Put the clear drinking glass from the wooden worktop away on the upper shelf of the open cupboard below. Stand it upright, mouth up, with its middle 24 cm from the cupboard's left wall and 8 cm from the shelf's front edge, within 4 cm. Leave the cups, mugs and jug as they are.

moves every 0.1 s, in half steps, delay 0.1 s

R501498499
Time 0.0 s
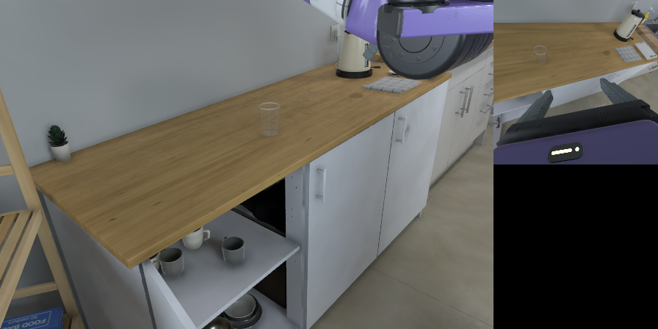C527 R582547502483571568576465555110e509489459

hold
R500502497499502501500
R500508497494504503500
R499516496490506504500
R499522496486508505500e493500496
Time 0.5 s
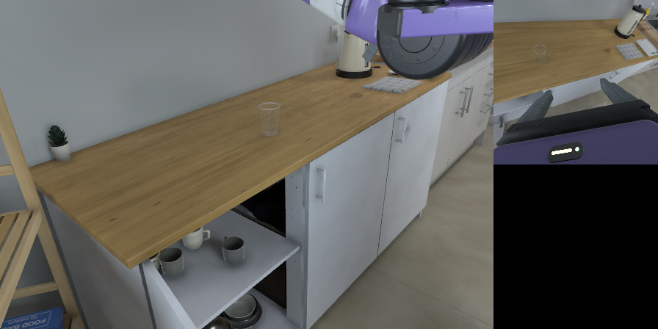C527 R582548502483573567577468554110e509490459

R499528493483512508500e495496494
R500532492480516508500e492504494
R500538489476518506500e489508494
R502542487474520505500e489508494
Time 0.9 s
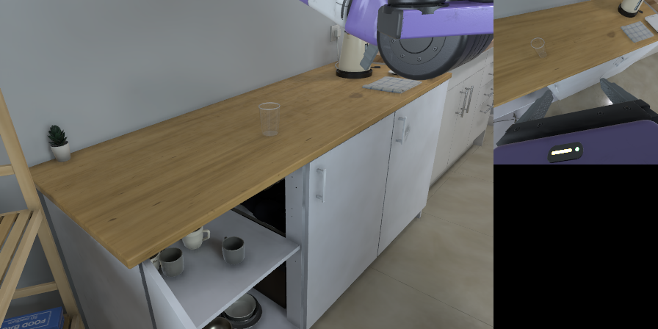C527 R581555500485580557584480550110e507490459

R500544486473522503500e486508491
R500548483472524502500e485508490
R505548482469528499500e485508490
R508546482469530496500e482510490
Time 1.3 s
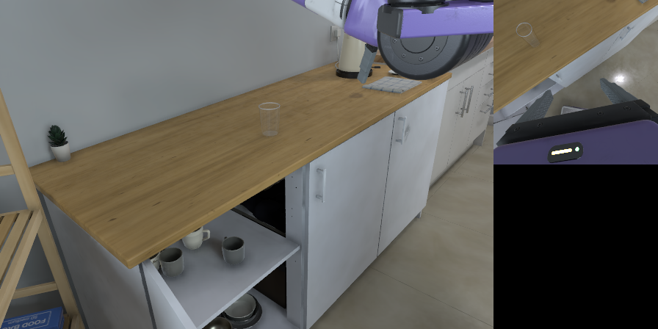C527 R581566497491591541592492537110e504492457

R509544483471530492500e481512488
R512542483472532488500e478512485
R513538485475532482500e479512484
R514532492479532478500e478512482
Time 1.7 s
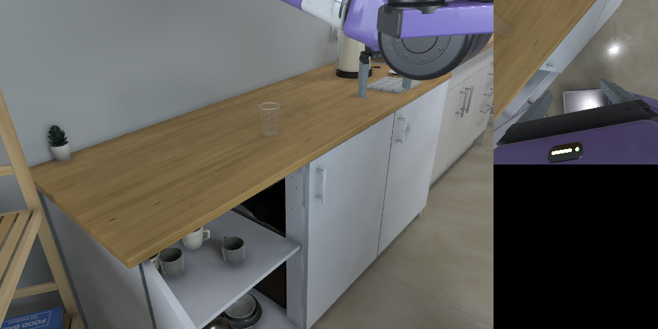C527 R584576494505598520598491516110e501494455

R516528499484530474500e478512482
R515524508490528471500e478514482
R515518516497526470500e478514482
R511512526501524469500e475514479
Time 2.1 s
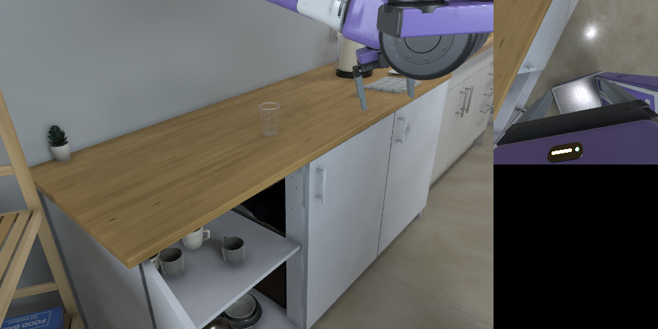C527 R587583495527596506596473496110e496497451

R505510537508520468500e478514480
R496508548515516469500e477514478
R487504556521512472500e481510480
R478502564525508474500e479512478
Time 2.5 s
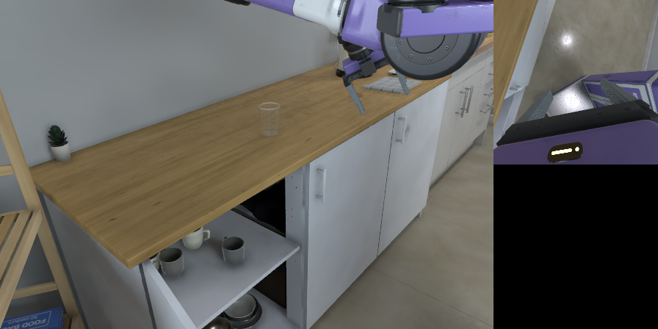C527 R587585504550587507586453480110e492500447

R465502571529504478500e478514477
R454502576534500484500e479514478
R443504579537496490500e481510477
R428506579538494494500e484512480
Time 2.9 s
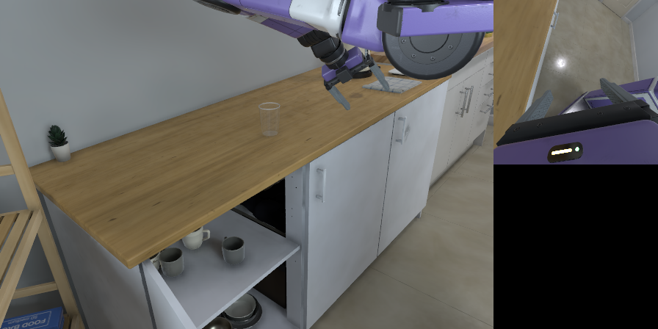C527 R579586520562574525578447466110e487503443

R417506575538492500500e482508475
R410506571535488505500e484506477
R405508565534488509500e486504480
R401508558532488514500e486506480
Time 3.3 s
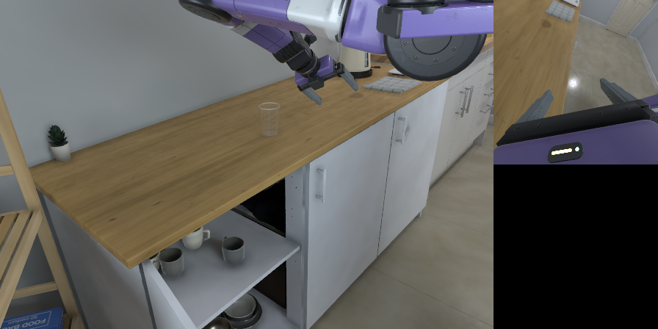C527 R560588537559565548580458458110e483505438

R397510551529486516500e488506481
R400510542525486518500e491502484
R401508535522486518500e491504484
R407508527521486519500
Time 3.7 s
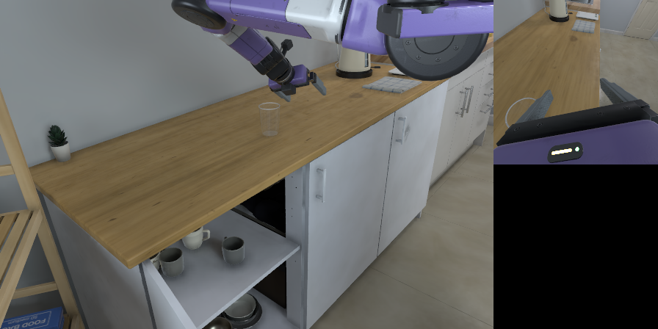C527 R537591548546559566588476459110e481507434

R416508519515488519500
R426506515511490517500
R436504511511490514500
R449504507510492513500
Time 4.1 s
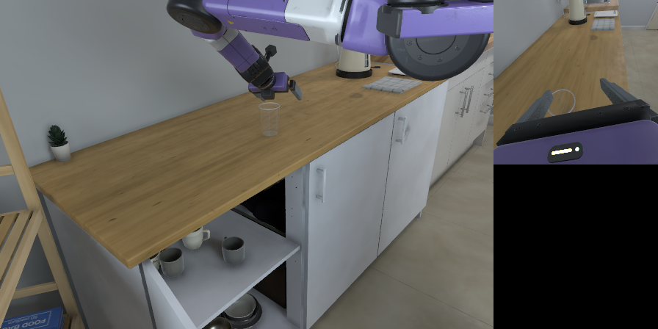C527 R519593553533557576593493465110e479508432

R462502503505494509500
R476500501503496506500
R489498500501498504500
hold
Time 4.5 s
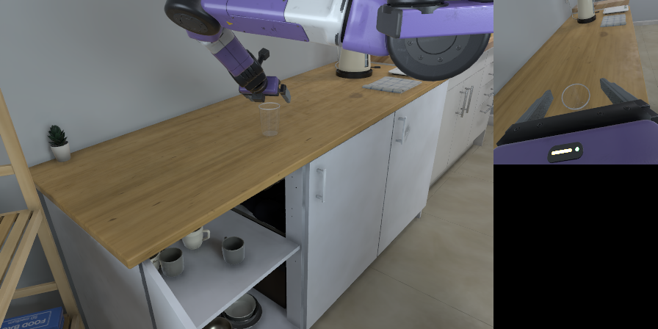C527 R511594554526555579595499469110e478509430

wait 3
R501498499
hold
R503496497
hold
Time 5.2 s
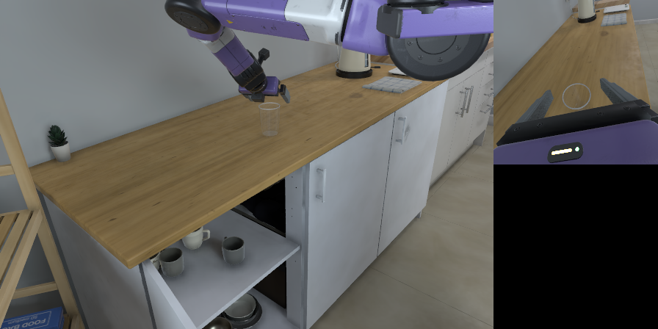C527 R511594554526556579595500469110e479508431

hold
hold
R501510504
R502528511
R504548516
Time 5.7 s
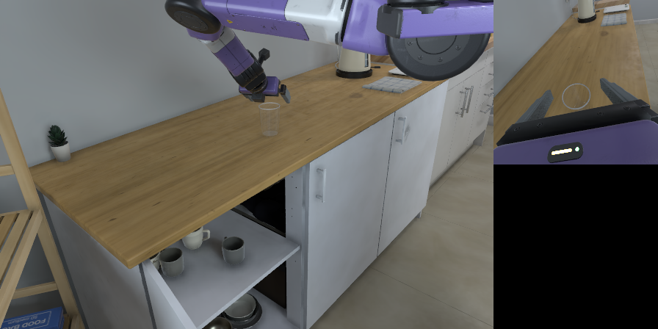C527 R512595554526556579595500469110e479509431

R502560520
R502560517
R505550511
R503536506
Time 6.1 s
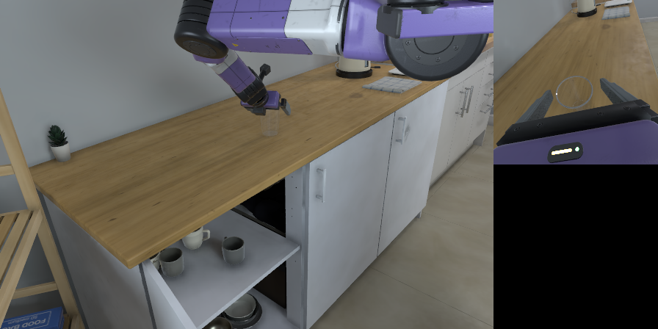C527 R512607558526556579595500468110e480522435

R500522503
R500508500
R501500499
hold
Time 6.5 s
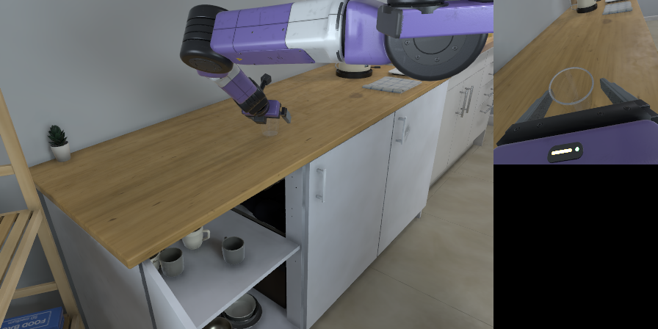C527 R512613559526556579595500469110e481528436

R501498499500500500460
R501498499500500500460
R500496500500500500460
R501496499500500500460
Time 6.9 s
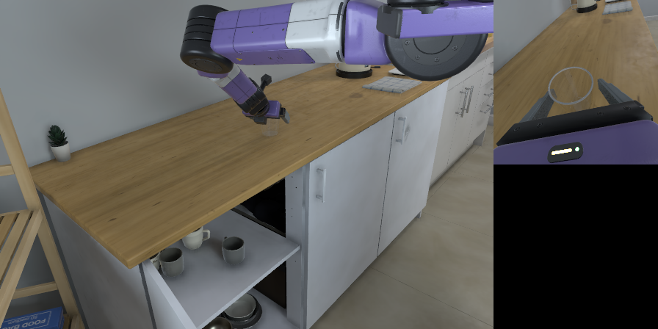C527 R513614559526556579595500469089e481528436

R501496499500500500460
R501496499500500500460
R501498499500500500460
R501496499500500500490
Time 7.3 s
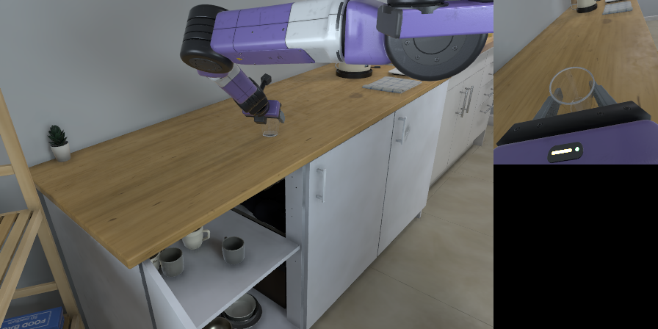C527 R513613559526556579595500469066e481528436

R501496499500500500490
R501496499501500501490
hold
R500498500500500500500
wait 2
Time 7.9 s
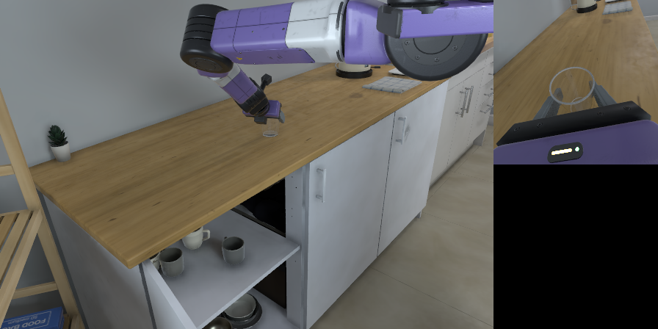C527 R513613559526556579595500469066e481528436

hold
R501486499
R501472499
R501458499
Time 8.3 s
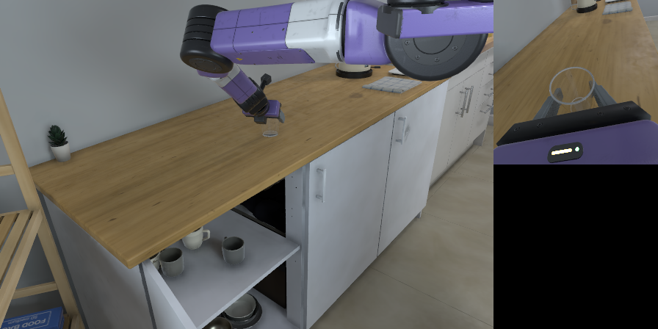C527 R513613559526556579595500469066e481527436

R501454499
R501458499
R501466499
R501480499
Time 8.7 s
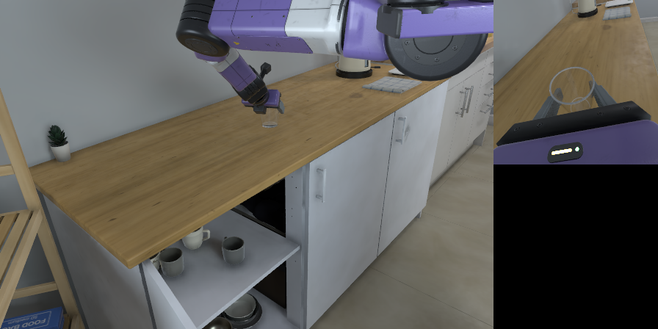C527 R513604559526556579595500469066e481519436

hold
hold
hold
R512494483500498500500
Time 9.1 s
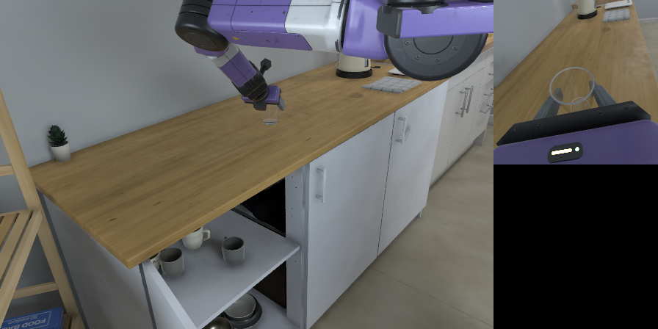C527 R513602559526556579595500469066e480517436

R525494465500494500500
R541492447500492500500
R553492431500490500500
R558494418500488500500e513444502
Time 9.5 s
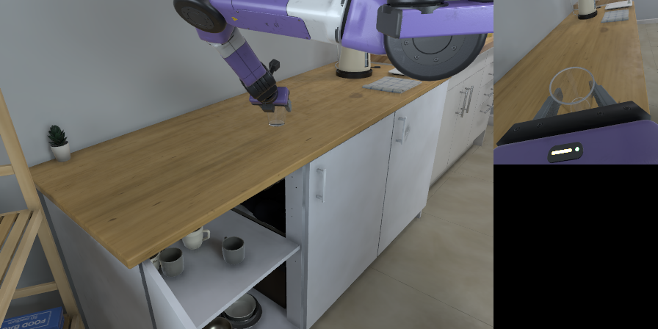C527 R519601551522555580596500473066e482508436

R559496411500486500500e498472486
R558498407500484500500e485500476
R558498407500484500500e477524470
R559502408500484500500e474552470
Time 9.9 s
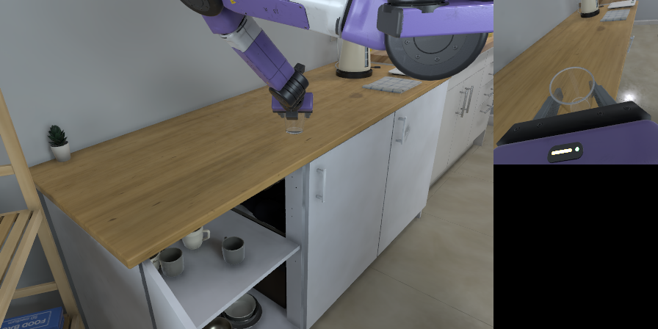C527 R531601531513555582599500485066e482500434

R558506410500480500500e482560487
R556514411500478500500
R556524414500476500500
R553542422501472499500
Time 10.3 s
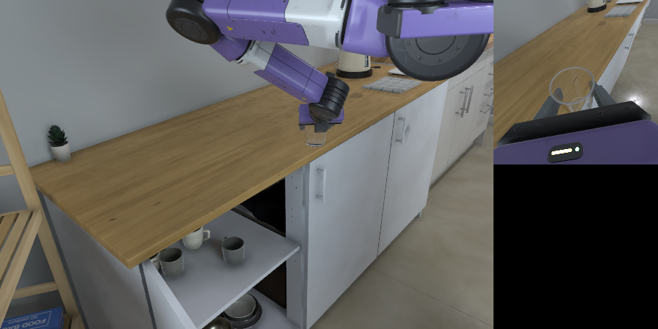C527 R543604511500556583600500500066e479512432

R549558432501466499500
R537576449501464501500
R524590464501462501500e568652535
R509596475500462500500
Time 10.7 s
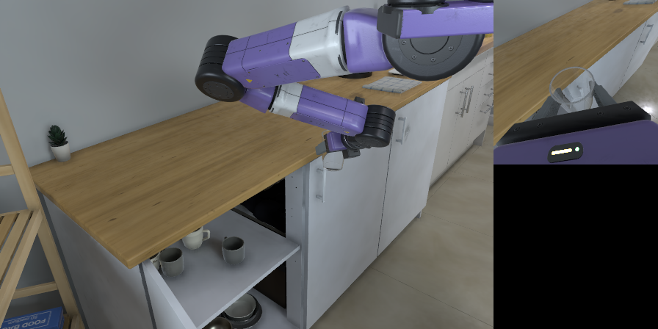C527 R552618497479556581597500525066e486542440

R496596479500462500500
R484590480500462500500
R474584475500462500500
R464578468500464500500
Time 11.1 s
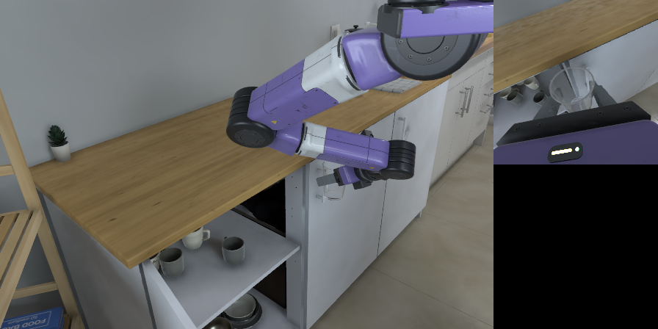C527 R550639492457556571586500552066e499568440

R456572462500464500500
R452566458501462499500
R449564455500462500500
R443562452500464500500
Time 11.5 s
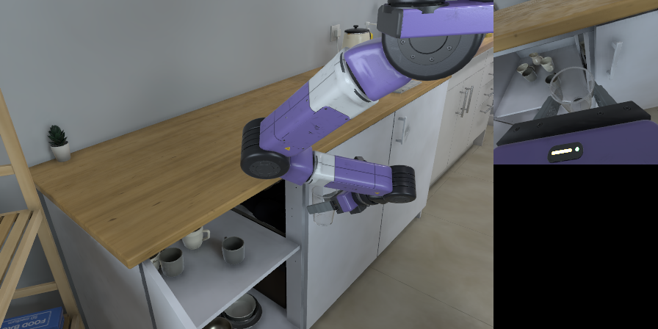C527 R539655484439555556568500574066e504583431

R438560449500464500500
R434558447499462499500
R428558447499462499500
R422558450500464500500
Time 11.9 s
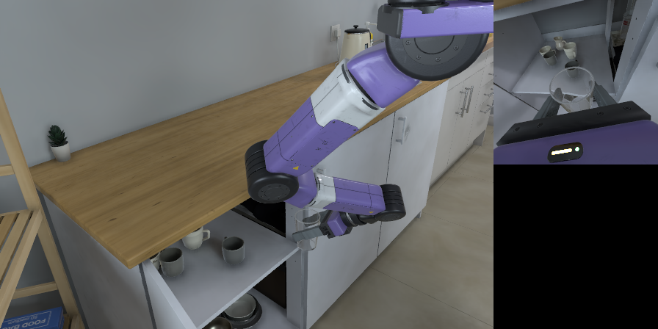C527 R525669473425556537544500590066e506591420

R419558452500468500500
R413554461500474500500
R410552469499478499500
R406546482499484499500
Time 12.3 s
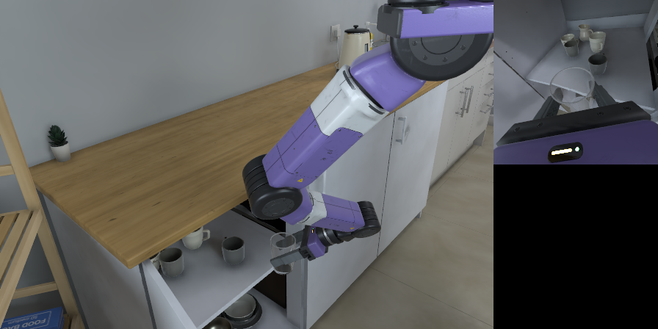C527 R506683464419555519523500597066e506594412

R401540494501492499500e479486492
R398532506
R398526511e481488485
R396520515500504500500e491502464
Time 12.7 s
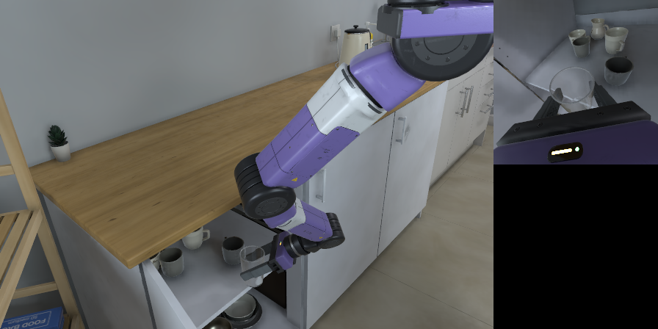C527 R484692463418555514517500599066e503592409

R402518518500506500500e503512456
R413518516500506500500e507514469
R432518512e510512485
R454520510500504500500e517514492
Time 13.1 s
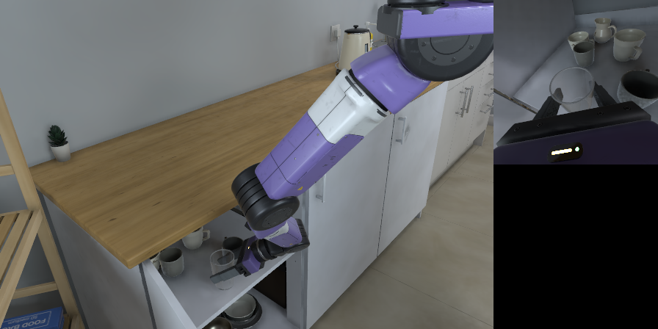C527 R463697467418555516520500598066e503594403

R474520505e518512499
R490516501
R497510503
R501506501
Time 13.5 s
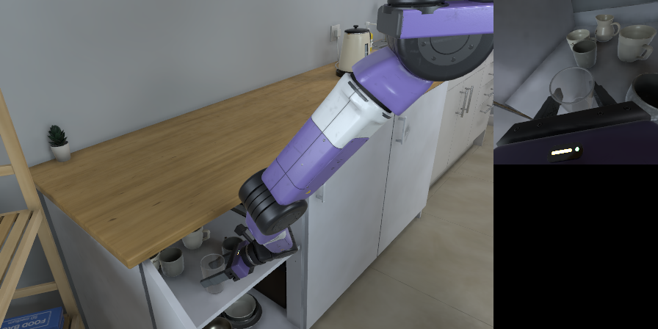C527 R457701467418555517521500598066e506596403

hold
hold
R503504500499500499540
R503504500499500499540
R503502500500500500538
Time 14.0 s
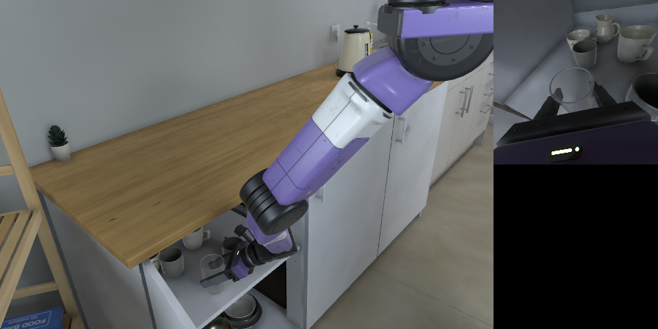C527 R457701468419555518521500598071e507597403

hold
hold
hold
R507496499
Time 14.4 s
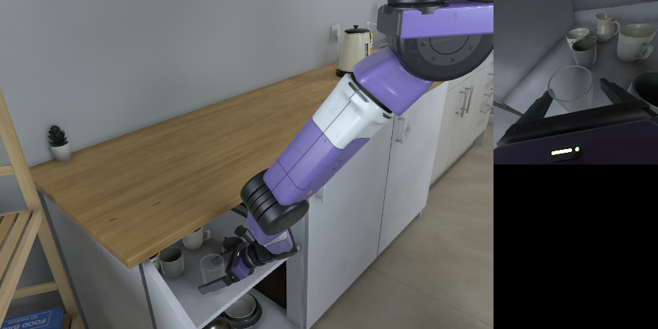C527 R457702468419555518521500598109e507597403

R517494498
R531492492
R548490490
R565488488
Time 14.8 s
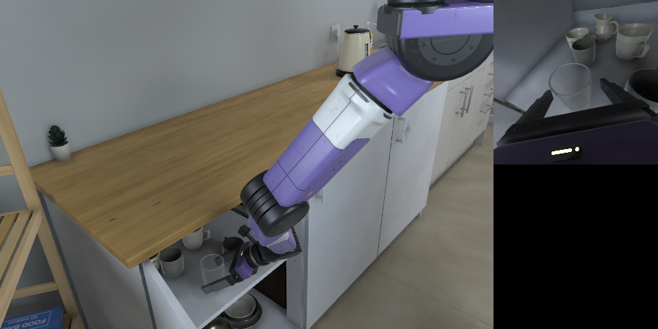C527 R461701467419556518521500598109e507597402

R581484484
R591480480
R595480479
R591480480
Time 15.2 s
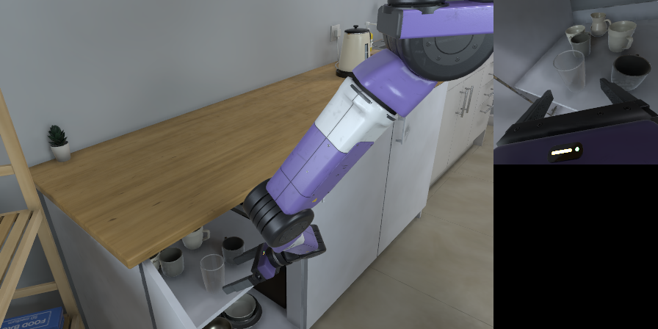C527 R478698463419556518521499598109e509599397

R583478483499500501500
R570480486
R551486490
R530490494
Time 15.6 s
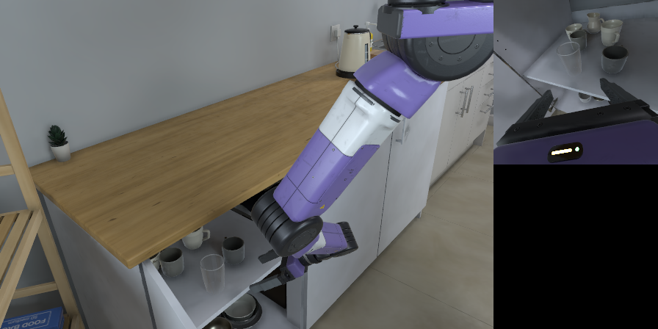C527 R496694459419556518521500598109e512602394

R514494498
hold
hold
hold
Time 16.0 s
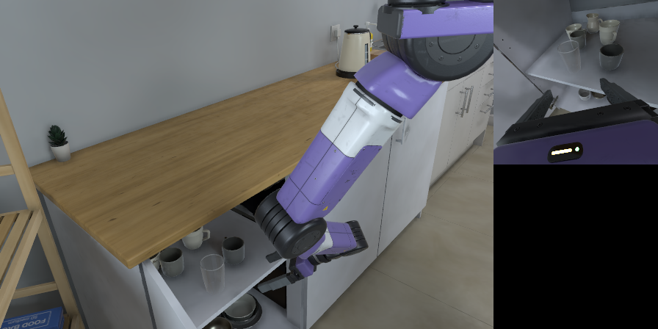C527 R500693458419556518521500598109e514603394

hold
hold
R499498501
hold
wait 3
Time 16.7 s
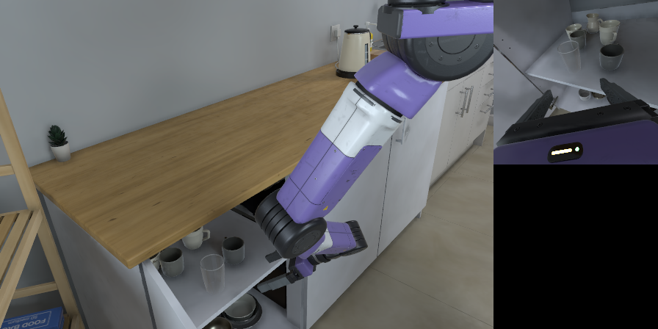C527 R500693459419555517521500598109e514603394

hold
hold
hold
hold
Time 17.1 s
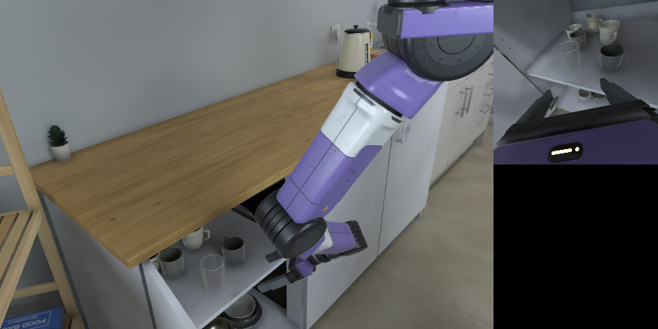C527 R500693459419555517521500598109e514603394

hold
hold
hold
hold
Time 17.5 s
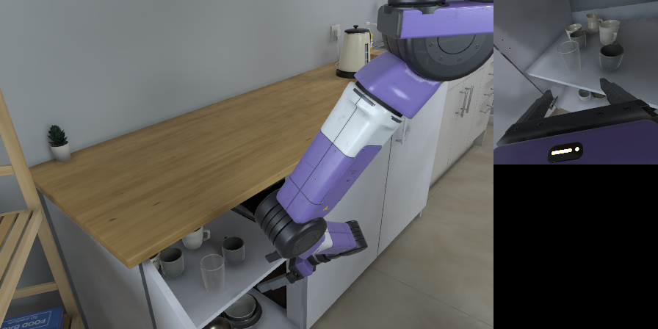C527 R500693459419555517521500598109e514603394

done
